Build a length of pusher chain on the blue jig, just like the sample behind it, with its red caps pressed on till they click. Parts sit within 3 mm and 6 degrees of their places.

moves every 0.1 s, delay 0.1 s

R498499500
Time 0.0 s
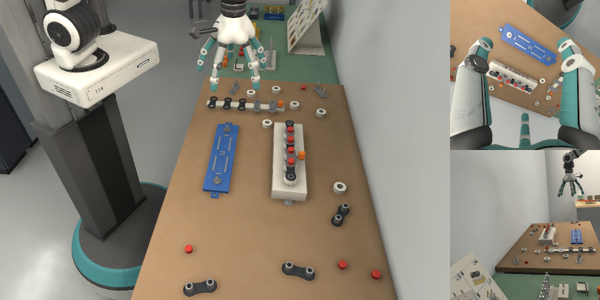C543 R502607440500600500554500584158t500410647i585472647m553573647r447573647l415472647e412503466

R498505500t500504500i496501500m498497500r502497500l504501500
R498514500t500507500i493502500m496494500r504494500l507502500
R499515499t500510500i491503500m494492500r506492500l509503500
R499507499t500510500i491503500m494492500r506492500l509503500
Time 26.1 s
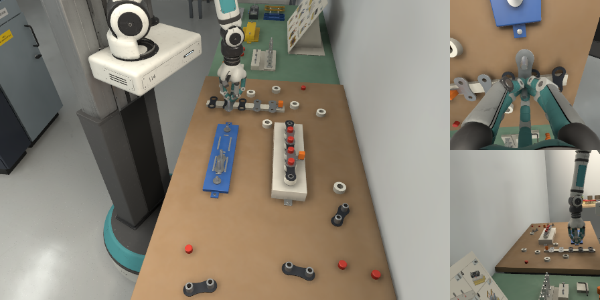C543 R502675504500600501461499592004t500491647i509497647m506507647r494509647l490496647e473514496

R494498446499496500500
R496499446499497500500t501515491i485504491
R495500446499497500500t501515491
R492500448499496500500t501515491
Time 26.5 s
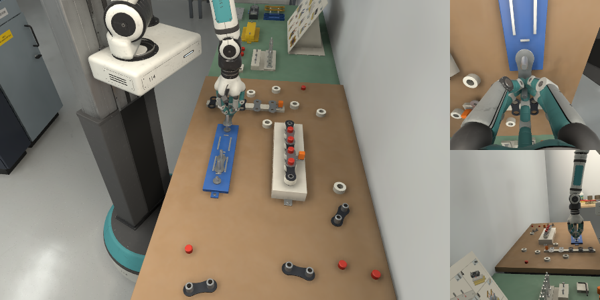C543 R501674484500600501457499590004t500491647i509497647m506507647r494509647l490496647e473514485

R490504457499497500500t501516490
R490508469499498500500t502516490
R493513483t502516490i486504491
R497515493t502516490
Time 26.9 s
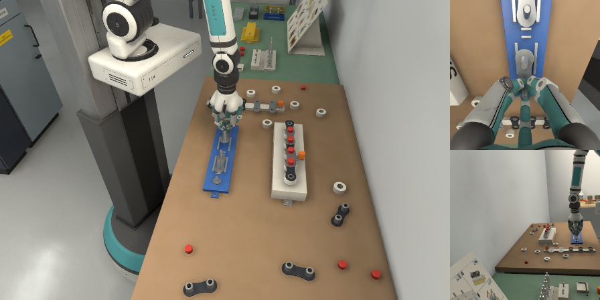C543 R497676466500600501453499588004t500491647i509497647m507507647r494509647l490496647e473515473

R498511498t502516490l520507486
Rt502516490
Rt502516490
Rt502516490
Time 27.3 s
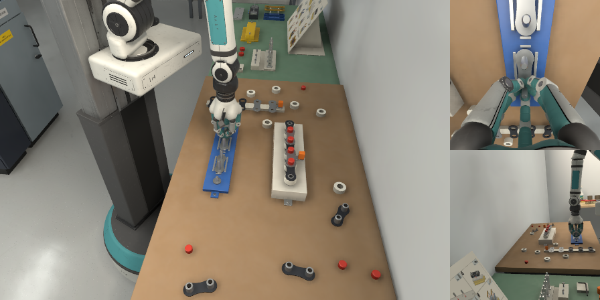C543 R497681464500600500453500588004t500491647i509497647m507507647r494509647l490496647e477519470

Rt502516490
Rt502516490
Rt502516490
R498502499500501500500t502516490r511482487l521507486
R498505499t502516490
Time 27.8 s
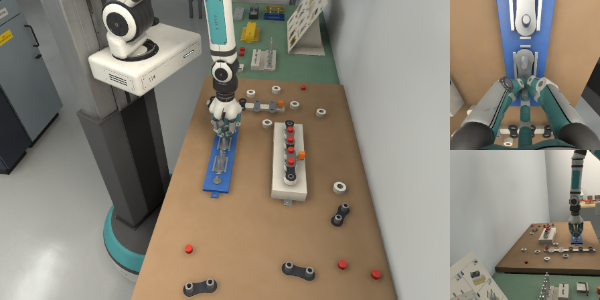C543 R497681464500600500453500588004t500491647i509497647m507507647r494509647l490496647e477519470

R499505500t503516490
R499503500t503516490
Rt503517490
Rt503517490r511481486
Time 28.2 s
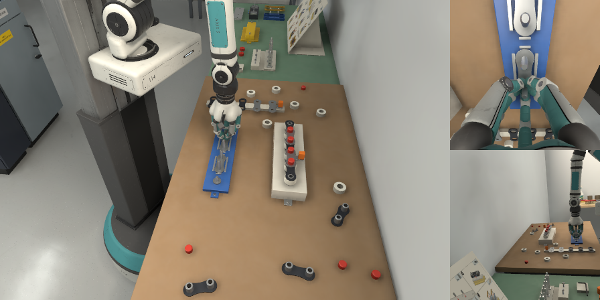C543 R497683464500600500454500589004t500491647i509497647m507507647r494509647l490496647e479520469

Rt503516490
Rt503516489
Rt502513492i489503493m490488491r508485490l516505490
Rt501504498i496501498m497496497r503495497l506502497
Rt500499500i501500500m500501500r500501500l499500500
Rm500501500r500501500
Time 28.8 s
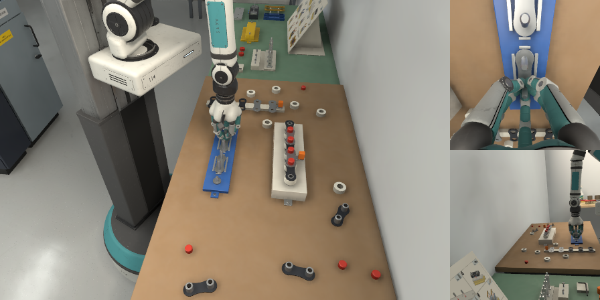C543 R497683464500600500454500589005t500490647i509497647m507508647r494510647l490496647e479520469

Rt500499500i501500500m500501500r499500500l499500500
R499499500m501501499r499500499l499500499
Rt500497499i503499499m502502499r498502499l497499499
R498499500500500499500t500493499i507497499m504506499r496505499l494498499
Rt500493499m503505500
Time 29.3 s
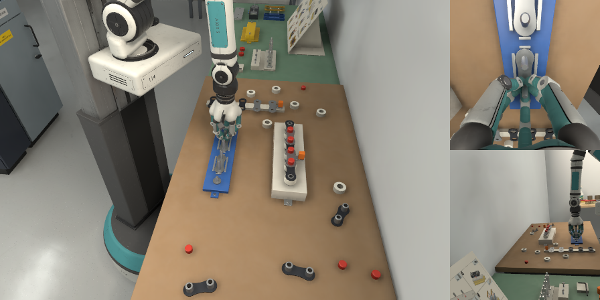C543 R497683464500600500454500589014t500485647i513496647m509511646r491513646l486495646e479520469

Rt500496500i504499500r498503500l497499500
R499497499r500500501
R499486499m499500500
R499475499t500498500i502499500m501502500r499501500l498500500
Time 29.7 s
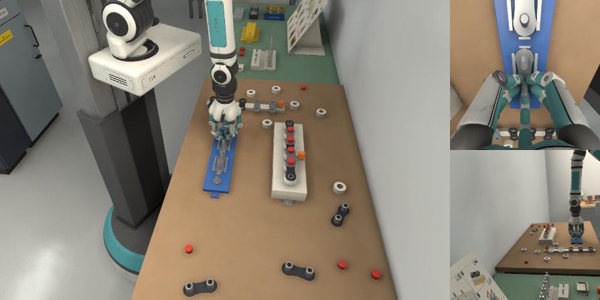C543 R497682464500600500454500589021t500481647i517495647m511515646r489515647l483494646e479520469

R502470497t500497500i504499500m502503500r498503500l496499500
R507471493500501500500t500497500
R517479483500503500500r498502500l498499500
R528486473500505501500
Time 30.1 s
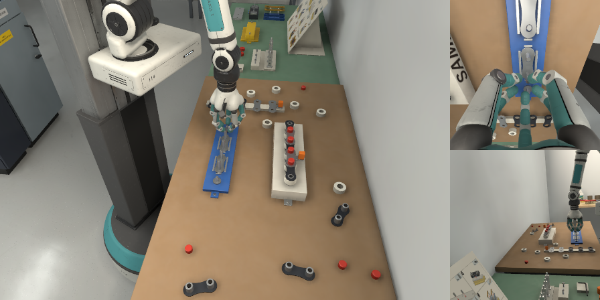C543 R501669460501600500455501590027t500478647i521494647m513517646r488518647l479493646e466511472

R535490467500506501500
R537490465500507500500
R537490465500507500500
R537490465500507499500
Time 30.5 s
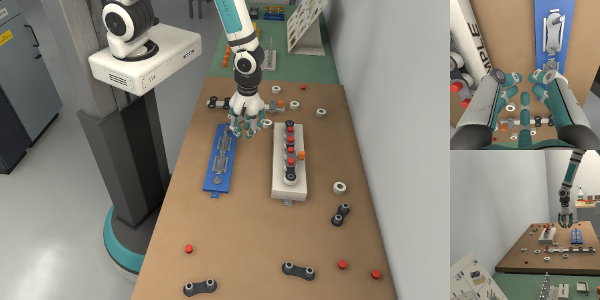C543 R517665446500600500465500593028t500478647i521494647m513518646r487518647l479493646e470515467

R536490465500507499500
R536490465500506500500
R537490465499506500500
R537490465499507500500
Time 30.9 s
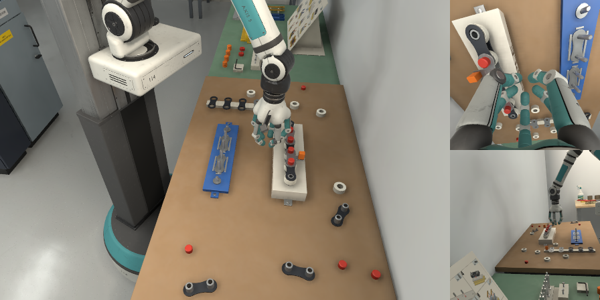C543 R534661431500600500474500597028t500478647i521494647m513518646r487518647l479493646e476520461

R537493465500507499500
R537496465500507499500
R537500465500506500500
R537503465499506500500
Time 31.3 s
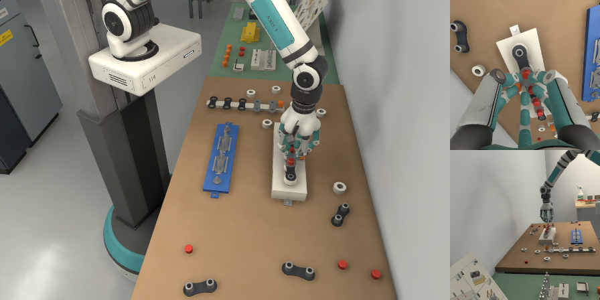C543 R551659416499600501484499599028t500478647i521494647m513518646r487518647l479493646e484531454

R536510466499507499500
R534517467500507499500
R534521468500506499500
R533521469499506499500
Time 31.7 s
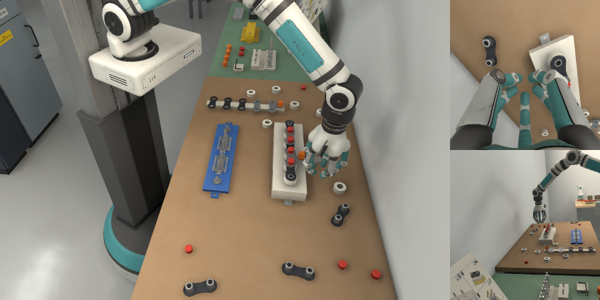C543 R565665403499600501493499600028t500478647i521494647m513518646r487518647l479493646e491544448

R530519472499505499500
R526516475499504499500
R520512480500504499500
R515509485500503499500
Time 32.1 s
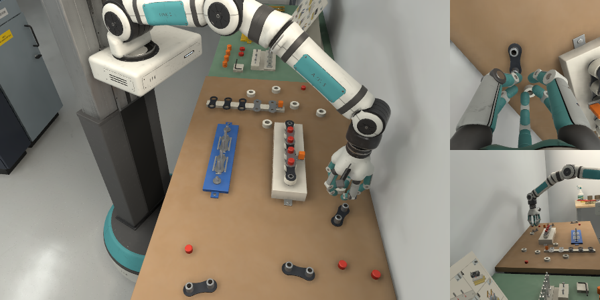C543 R579674391499600501501499600028t500478647i521494647m513518646r487518647l479493646e500572441

R508505492
hold
R499498500
hold
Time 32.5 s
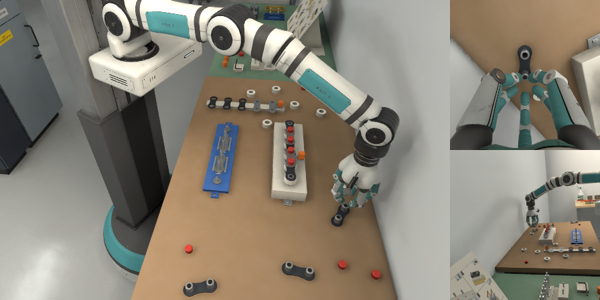C543 R582675388500600500502500600028t500478647i521494647m513518646r487518647l479493646e500579440

R499499500
R499509500
R498521500499501500500
R498526500
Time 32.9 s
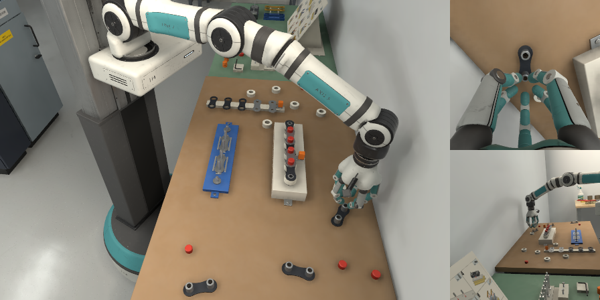C543 R582680388500600500503500600028t500478647i521494647m513518646r487518647l479493646e501582440

R499523500
R498514500
hold
R498499500
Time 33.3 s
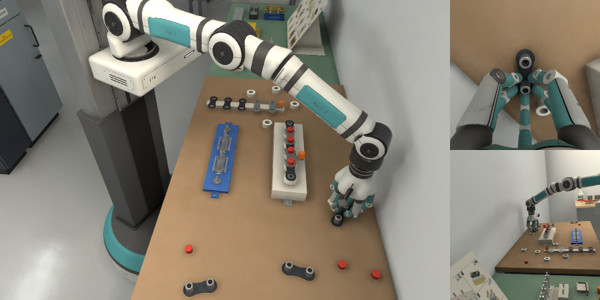C543 R582687388500600500503501600028t500478647i521494647m513518646r487518647l479493646e501589440

Rt500501500i499500500r501499500
Rt500504500i496501500m498497500r503496500l503501500
Rt500505500i495501500m497496500l504502500
Rt500505500i495501500r503495500l504502500
Rt500505500i495502500m497496500r503495500l505502500
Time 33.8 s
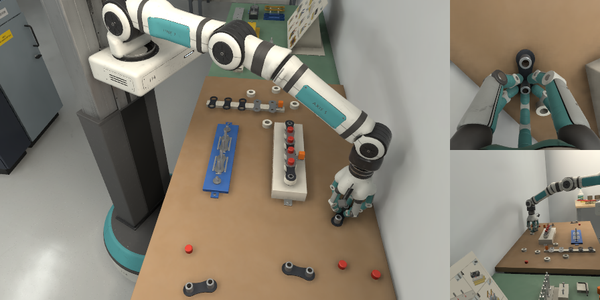C543 R582687388500600499503501600022t500481647i518494647m512516647r489515647l481494647e501589440

Rt500505500i495502500m497496500r500500499l505501500
Rt500501500i499500500m497496500l505501500
Rt500500499m500500499r500500499l505501500
Rt500507496i491503495m495493495r506492496l507502495
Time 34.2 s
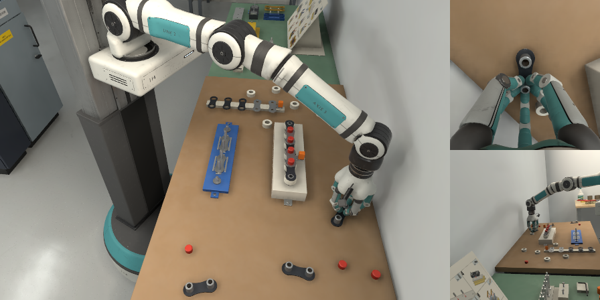C543 R582687388500600499503501600016t500485647i515495648m509513648r490514646l486495647e501589440

Rt500514492i481506488m489485488r512484490l516505488
Rt500517490i476508484m486480485r514481486l521507485
Rt500514492i480506487m488483488r512485489l517506489
Rt500513493i480506488
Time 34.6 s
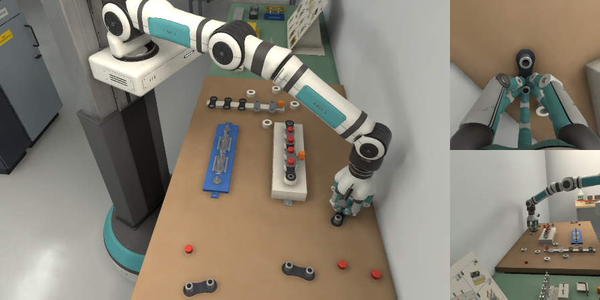C543 R582687388500600499503501600012t500487646i514496646m509512646r491511646l488496646e501589440

hold
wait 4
R498498501
hold
hold
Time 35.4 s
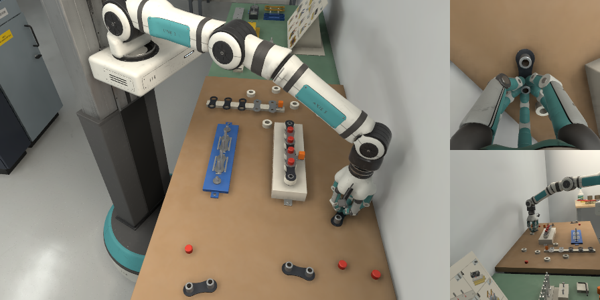C543 R582687388500600499503501600012t500487646i514496647m509512646r491511646l487496646e501588440

R495488504501500499500r513486489l517505490
R491477508501499499500
R485472514500498499500t500514492i479507486m487483487r514485488l518505489
R480476520500497500500t500516491i476508484m486481485r515483486l520506487
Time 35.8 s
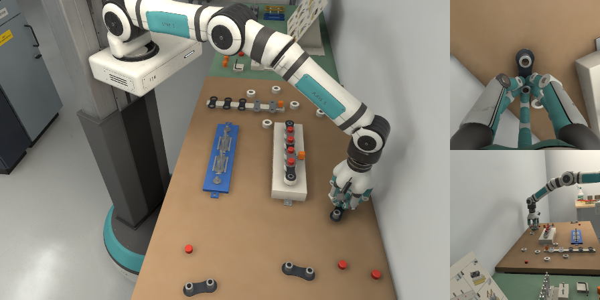C543 R580681391501600500502500600012t500487646i514496647m509512646r491511646l488496646e500579440

R477475523500496501500t500518489i473509481m484478482r517481483l523507484
R474473527500495501500i473509480l523508483
R471470530500495500500t500518488m483478481
R470469532501495500500i472508480
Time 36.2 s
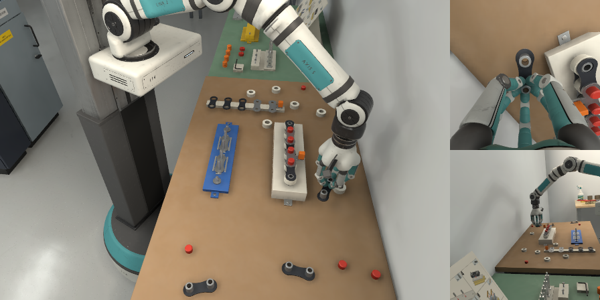C543 R569670402501600500495500600012t500487646i514496647m509511646r492511645l488496646e496555445

R469471533501495501500
R468478533500495501500
R467486535500494500500
R465493537501494500500l522507484
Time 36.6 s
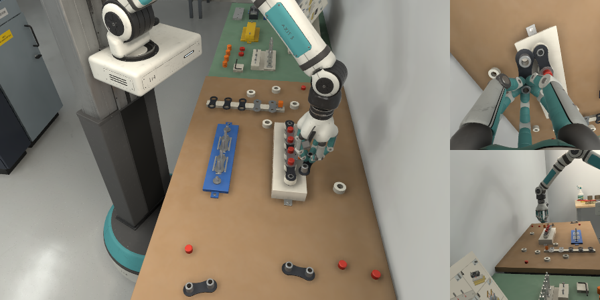C543 R554659418501600500486501599012t500487646i514496647m509512646r492511646l488496646e485530455

R464498538501494501500
R464502538500493501500
R464504538500493501500
R463506538501494500500
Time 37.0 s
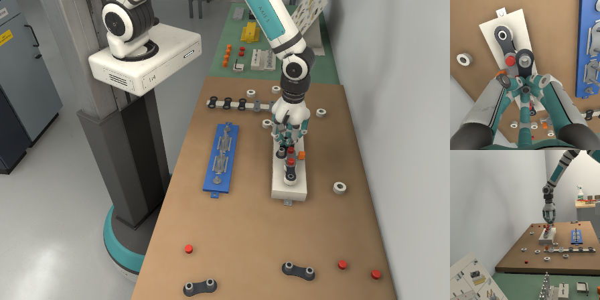C543 R540660433501600500478501597012t500487646i514496647m509512646r492511646l488496646e479523461

R464506538501494500500
R464506537500494500500
R464506537500494501500
R464506538500494501500
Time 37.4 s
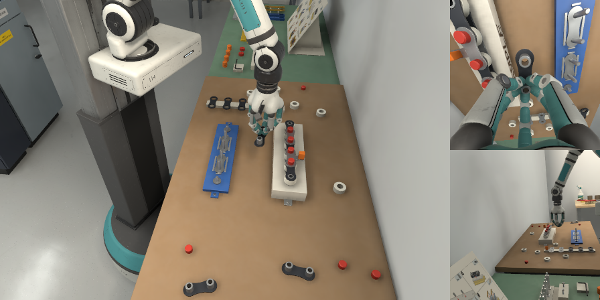C543 R523663451500600500468500595012t500487646i514496647m509512646r492511646l488496646e471515470

R464506538501494500500t501518489r518481482l522506484
R464506538501493500500
R465506537500494500500
R467507534500494500500
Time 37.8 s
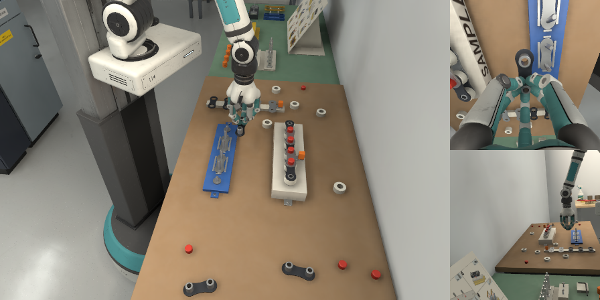C543 R509666466501600500460500592012t500487646i514496647m510511646r492511645l488496645e467511476

R472508529501495500500
R481509519501497500500
R490510509
R496506503t501518489l522506485
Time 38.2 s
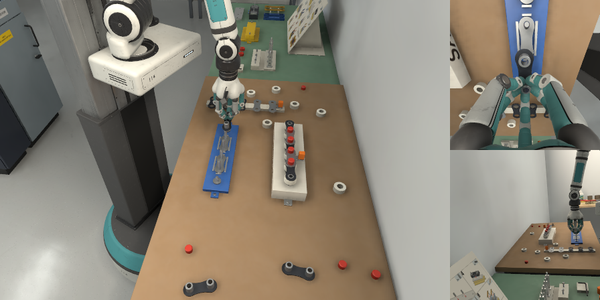C543 R499671476501600500454500589012t500487646i514496647m510511646r492511645l488496645e468511481

Rt501518489
Rt501518489
Rt501518489
Rt502518488
Rt502518488
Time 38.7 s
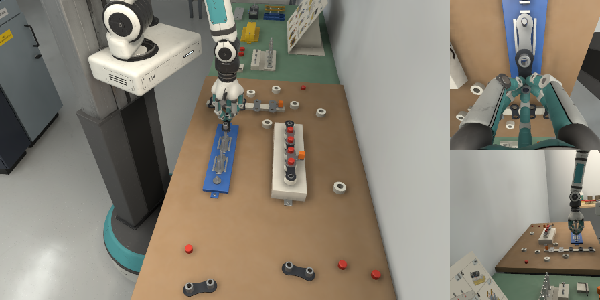C543 R499671477500600500454500589012t500487646i514496647m510511646r492511645l488496645e468511481

Rt502518488
R499500499t502518489i472508479
Rt502518489
Rt502518489l521506485
Rt502518489m482478481
Rt502518489
R499499499t502518489
R498499498499501500500t502518489
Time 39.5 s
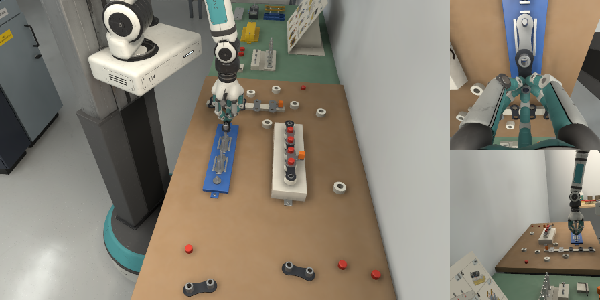C543 R499672477500600501454500589012t500487646i514496647m510511646r492511645l488496645e469512481

R498501498t502518489l521505486
R498503499t502518489
R499504499t502518489
R499504500t502518489
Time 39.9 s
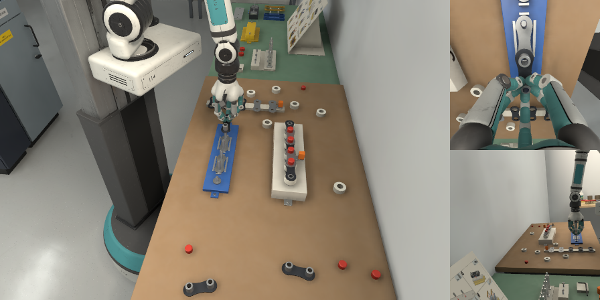C543 R499673476500600500455500589012t500487646i514496647m509511646r492511645l488496645e470512480

R498505500t502518489
R499505500t502518489
R499504499500500500500t502518489
R499504499t502518489
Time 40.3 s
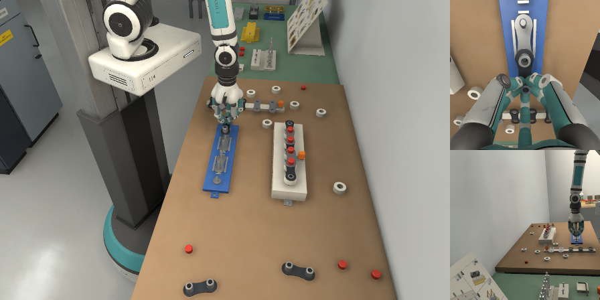C543 R499675476500600500455500589012t500487646i514496647m509511646r492511645l488496646e472514480

R498505500t502518489m482479481
R498505500t502518489
R499504499t502518489
R499504499t502518489
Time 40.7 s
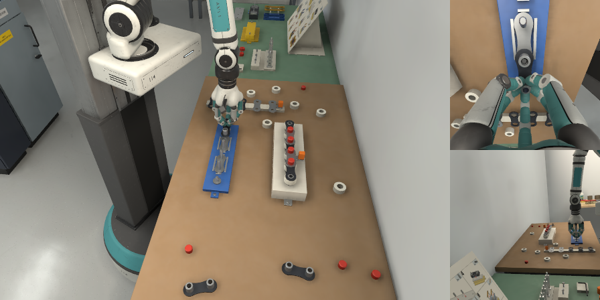C543 R498677476500600500455500589012t500487646i514496647m509511646r492511645l488496646e475516480

R498505500t502518489i472508479l520506487
R498505500t502518489
R499505499t502518489m482478480
R499505499t502518488
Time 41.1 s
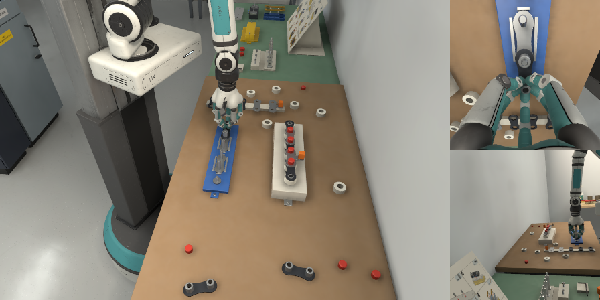C543 R498680476500600500455500589012t500487646i513495647m509512646r492511645l488496646e479518479

R499504499t502518489i471509478m482478481
R499504499t502518489i472509479
R499503499t503517489m483479481
Rt503517489
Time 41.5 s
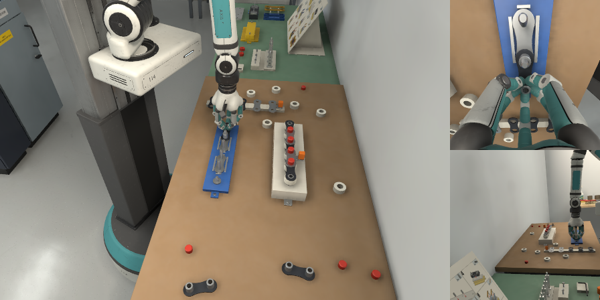C543 R499682476500600500455500589012t500487646i513495647m509512646r492511646l488496646e480519479

Rt503517489m482478481l520505486
Rt503517489
Rt503517489
Rt503517489l520505487
Rt503517489
Rt503517489
Rt503517489
Rt501509495i484505491m491488492r510490492l511503494
Rt500499500i499500500m500499500r500499500l501500500
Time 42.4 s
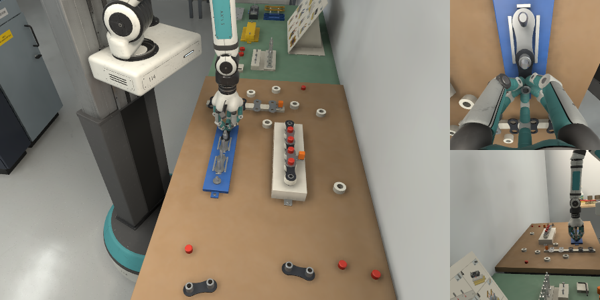C543 R499683476500600500455500589012t500487646i513496647m509512646r492511646l488496646e481520479

Ri501500500m500501500r500501500l499500500
Rm500500499
Rt500500499i500500499m500500499r500500499l500500499
Rt500499499i501499499m500500499r500500499l500499499
Rt500496499i503499499m502502499r499502499l497498499
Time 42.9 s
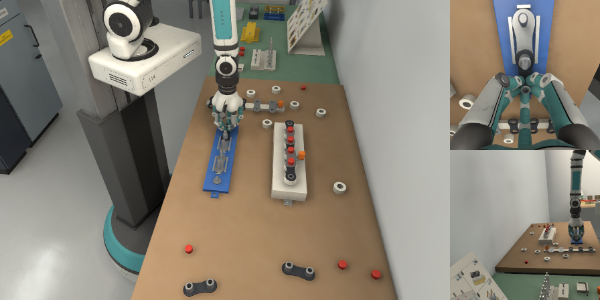C543 R499683476500600500455500589017t500485646i515495647m510514647r490514646l485496646e481520479

Rt500497500i503499500r499502499
Rl498499500
Rm500500501
R499492500t500499501r500500501l499500501
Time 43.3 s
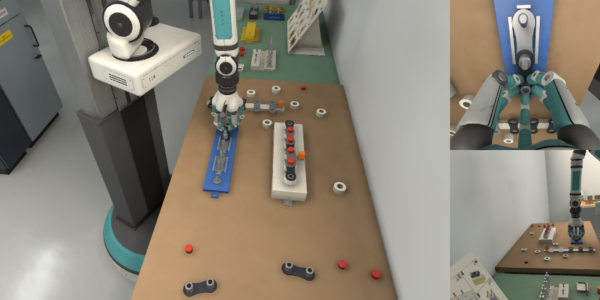C543 R499683476500600500455500589022t500482646i518494647m512516646r489515645l483494646e481520479

R499480500
R498473498t500496501i503499500m501502500r499502501l497499501
R499473493500502500500t500497500l497499500
R499480482500505501500
